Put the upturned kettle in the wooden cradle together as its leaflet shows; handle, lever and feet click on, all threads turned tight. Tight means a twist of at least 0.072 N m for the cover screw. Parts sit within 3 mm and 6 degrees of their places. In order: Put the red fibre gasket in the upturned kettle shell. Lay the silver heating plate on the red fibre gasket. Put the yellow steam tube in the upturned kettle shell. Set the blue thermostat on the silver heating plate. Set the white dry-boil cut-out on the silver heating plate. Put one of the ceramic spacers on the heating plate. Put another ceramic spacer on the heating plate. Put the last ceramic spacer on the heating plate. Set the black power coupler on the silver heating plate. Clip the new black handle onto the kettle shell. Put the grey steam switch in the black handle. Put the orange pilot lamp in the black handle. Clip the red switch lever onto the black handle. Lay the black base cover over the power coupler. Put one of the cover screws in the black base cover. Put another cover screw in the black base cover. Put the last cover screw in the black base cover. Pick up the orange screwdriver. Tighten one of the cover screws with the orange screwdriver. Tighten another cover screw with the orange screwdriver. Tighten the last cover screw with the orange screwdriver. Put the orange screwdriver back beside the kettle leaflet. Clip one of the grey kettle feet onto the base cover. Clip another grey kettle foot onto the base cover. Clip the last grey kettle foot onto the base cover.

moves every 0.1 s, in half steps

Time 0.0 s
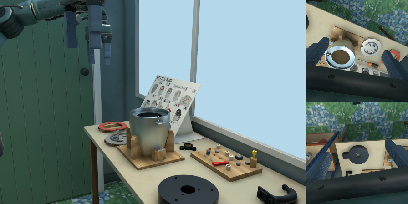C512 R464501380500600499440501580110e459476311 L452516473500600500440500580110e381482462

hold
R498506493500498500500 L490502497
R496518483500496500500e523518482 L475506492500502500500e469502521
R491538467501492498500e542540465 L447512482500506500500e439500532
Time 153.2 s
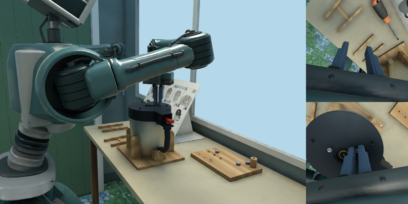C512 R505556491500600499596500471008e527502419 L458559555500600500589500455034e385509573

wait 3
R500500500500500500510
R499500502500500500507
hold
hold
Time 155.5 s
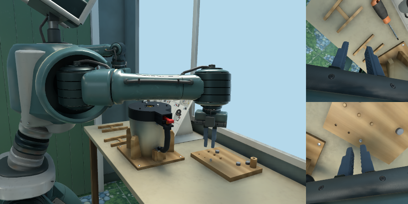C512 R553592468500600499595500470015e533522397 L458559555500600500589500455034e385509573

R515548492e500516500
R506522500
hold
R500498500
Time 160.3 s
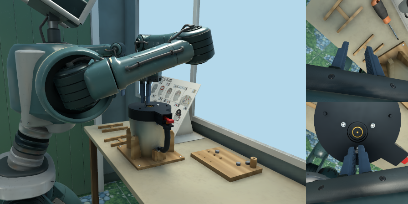C512 R493553485500600500596500471008e527499417 L458559555500600500589500455034e385509573

R500510500
R500510500
R500510500
R500510500
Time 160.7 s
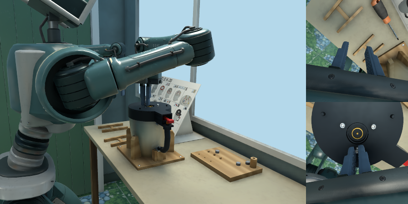C512 R493555485500600500596500471008e527500417 L458559555500600500589500455034e385509573

R500510500
R502510501
R502508501
R500500500
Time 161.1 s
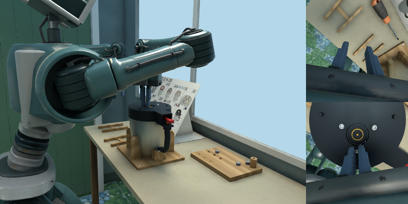C512 R493556485500600500596500471008e527501417 L458558555500600500589500455034e385509573

hold
hold
hold
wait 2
R502500501498500499510 L500500500500510500510
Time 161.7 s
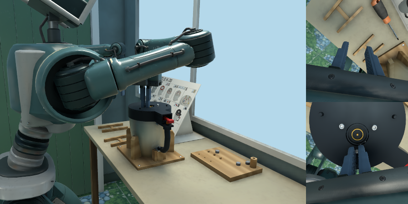C512 R493556485500600500596500471008e527500417 L458559555500600500589500454035e385509573

R502498501498500499507 L502502501500524500500
R500484500500500500500 L507506504499542502500
R501468496 L516512506499560502500
R512458476 L525522508499572502500
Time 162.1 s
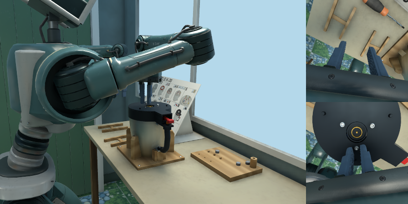C512 R493552484500600500596500471015e527499417 L460560556499600500567500426044e387509573

R523454451 L532528511499578502500e531484503
R532450430 L538536514499580502500
R537450422 L542542515499582502500
R531462435 L542552515499582502500
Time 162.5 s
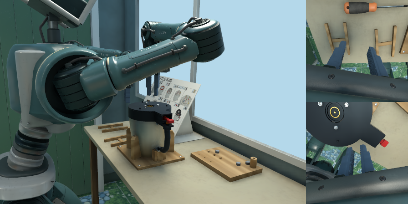C512 R500541469500600500595500470015e528496402 L469569559498600499513500401044e396507574

R521480460 L543556518502580501500
R509492484 L543560518502580501500e551498501
R502498494 L543564518500582500500e551506501
L540566515500582500500e544526503
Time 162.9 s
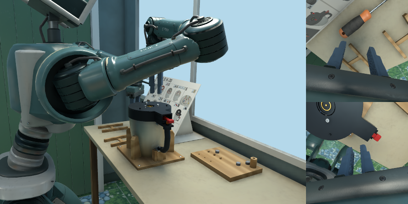C512 R502540466500600500596500470015e529496396 L478582563497600502454500411044e407507574

L535564514500580500500e543532502
L528556510502576501500
L520546507503568500500
L512530505501552498500
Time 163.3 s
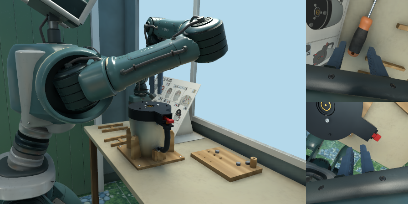C512 R502540466500600500596500470015e529496396 L483594565498600504415500447044e415513575

L505516504500532500500
L502506501500514500500
L500502500500504500500
hold
hold
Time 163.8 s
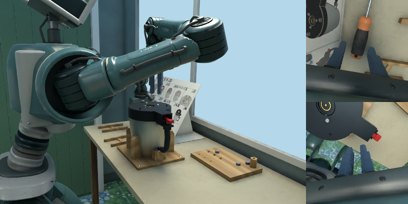C512 R502540466500600500596500470015e529496396 L483595566498600505410500456044e416514575

L494512498
L491524498502498501500
L490538499503498503500
L493546502
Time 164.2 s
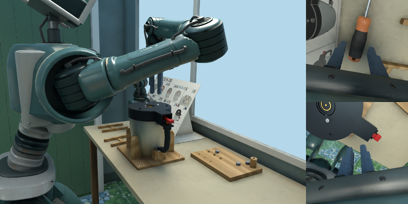C512 R502540466500600500596500470015e529496396 L482600565497600506411500455044e416515575

L496542502
L499528502
L500514500
hold
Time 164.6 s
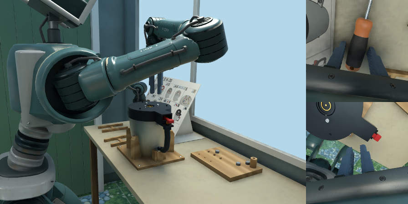C512 R502540466500600500596500470015e529496396 L481606566497600506411500455044e417518575

hold
hold
L500500500500500500460
L500500500500500500460
L500500500500500500460
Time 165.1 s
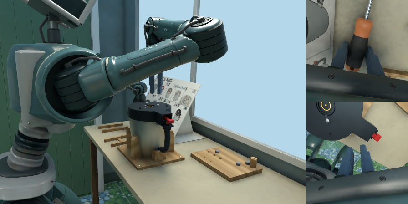C512 R502540466500600500596500470015e529496396 L481606566497600506411500455033e417518575

hold
hold
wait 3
R500496500 L500494500e500490500
R500484500e500480500 L500482500e503476500
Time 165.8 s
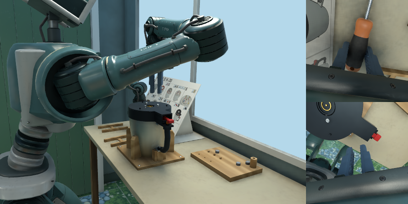C512 R502539466500600500596500470015e529495396 L481605566497600506411500455032e417517575

R500468500e500464500 L500466500e503462500
R500454500e498454499 L500454500e500454500
R500446500e497452500 L500446500e497452500
R500450500e499456502 L500450500e497458500
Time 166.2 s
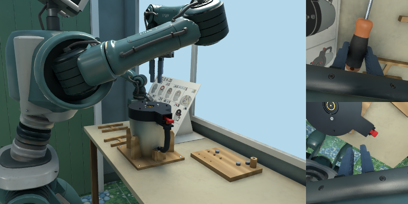C512 R502529466500600500596500470015e528486396 L481595566497600506411500455032e417508575

R500454500e500458500 L500454500e497458500
R500462500e500460500 L500462500e500460500
R500478500e503468500 L500476500e504468498
hold
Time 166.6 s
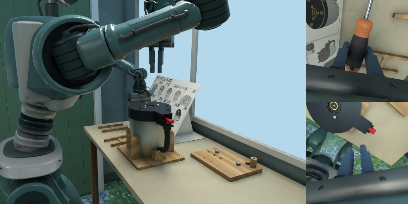C512 R502522466500600500596500470015e528478396 L481588566497600506411500455032e418500575

R500500500
hold
hold
hold
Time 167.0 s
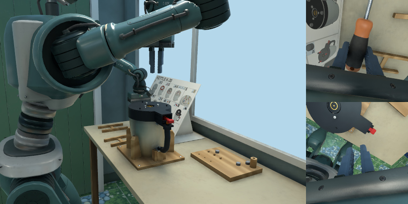C512 R502522466500600500596500470015e529478396 L481589566497600506411500455032e418500575

R500500500500500500531 L500496497499492504500
L497494495497480510500
L493482489493464520500
L491466479490448528500
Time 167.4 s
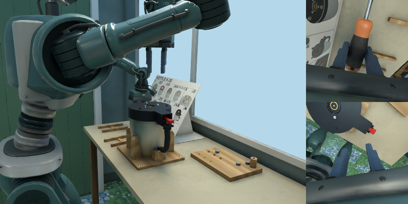C512 R502522466500600500596500470040e529478396 L480586564485599501422489438032e421499574

L491444467489438532500
R500498500500498500500 L489426457489434535500
R500492500500490497500 L488410448488432537500e522470490
R499484504500478494500 L488400443488432537500e516466490
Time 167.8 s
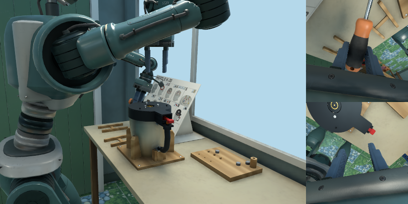C512 R502521466501600500597498476046e528477396 L478569554465591479467467412032e427495572

R494470516501458490500 L489394439488432537500
R490456528502440488500 L492392435486432538500
R484448541504428485500e483468538 L493392434486432538500
R479446550506424484500e475454536 L493392434488432537500
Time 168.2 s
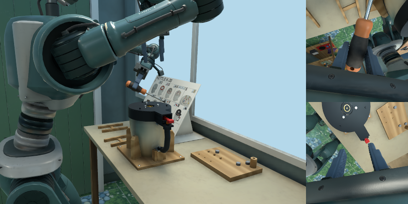C512 R500512473510599505597489521046e526473403 L476546540459577451523457413032e427489571

R476444556509422484500e476460538 L493392434488432537500
R474442559510422485500e483478538 L496394434488432537500
R475444560513420488500e489492535 L499400436486432538500
R474446559515420489500 L500406440486430538500
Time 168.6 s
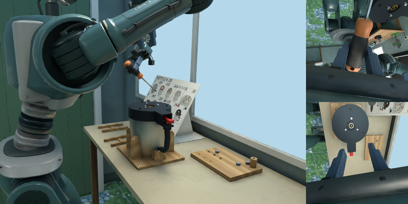C512 R494499486513597520568476570046e522467411 L476524526472562427573464442032e419483571

R471448559516422493500 L504412443488430537500
R468450560517422496500 L504420446488430537500e436482501
R467458558518422497500 L504432451486430538500
R465466557517422499500 L508444457488432537500e434510504
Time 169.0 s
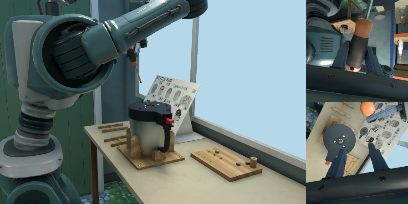C512 R487489498500593536518464592046e521469418 L476508515499550413598486490032e405480572

R468478551517424501500 L508462465489436535500e439520504
R472490539516432503500 L508476475489442532500
R481500523513450503500 L507490485492456525500
R489504509507468504500 L506498492496472515500
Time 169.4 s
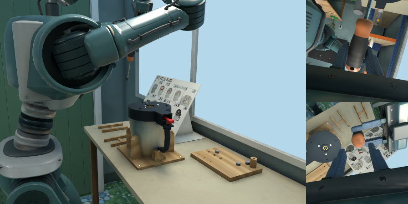C512 R482487506480589541479455587046e522476425 L478503510522546414596506528032e394483572

R497504503
R500502500500496500500 L503502500500496503500
L500500500
hold
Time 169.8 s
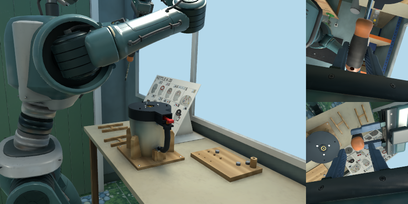C512 R482488506478589541476455586046e522478426 L479503510524546414595509531032e393483572

R500502500
R499510504502500501500
R497520510
R494532516502498501500
